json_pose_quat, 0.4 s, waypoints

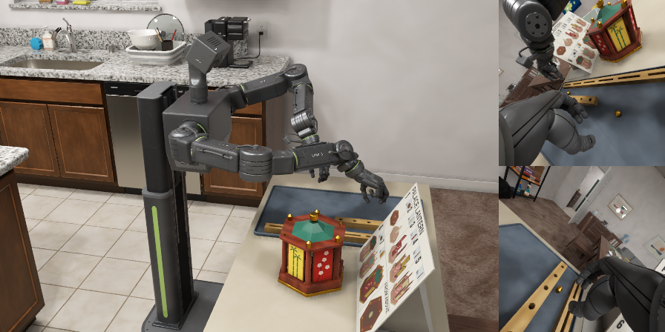R 686 -152 134, 13 0 -99, 99 1 13, 27, tips 13 19 104, 20 60 105, 6 59 105, -8 34 56, -18 32 50. L 484 -23 132, 0 1 -100, -77 64 1, 27, tips 13 -19 104, 20 -59 105, 5 -59 105, -8 -34 55, -18 -33 50. Base. Camera 682 -1708 979, -23 87 -43, 97 25 -2
{"right": {"position": [0.686, -0.152, 0.134], "rotation": [0.048, 0.703, 0.708, 0.047], "gripper": 0.027, "thumb": [0.013, 0.019, 0.104], "index": [0.020, 0.060, 0.105], "middle": [0.006, 0.059, 0.105], "ring": [-0.008, 0.034, 0.056], "little": [-0.018, 0.032, 0.050]}, "left": {"position": [0.484, -0.023, 0.132], "rotation": [0.001, -0.425, 0.905, 0.006], "gripper": 0.027, "thumb": [0.013, -0.019, 0.104], "index": [0.020, -0.059, 0.105], "middle": [0.005, -0.059, 0.105], "ring": [-0.008, -0.034, 0.055], "little": [-0.018, -0.033, 0.050]}, "base": [0.000, 0.000, 0.000]}

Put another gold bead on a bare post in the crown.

{"right": {"position": [0.754, -0.149, 0.053], "rotation": [0.036, 0.702, 0.710, 0.039], "thumb": [0.013, 0.020, 0.104]}, "left": {"position": [0.482, -0.087, 0.050], "rotation": [0.002, -0.428, 0.904, 0.000], "little": [-0.017, -0.033, 0.050]}}
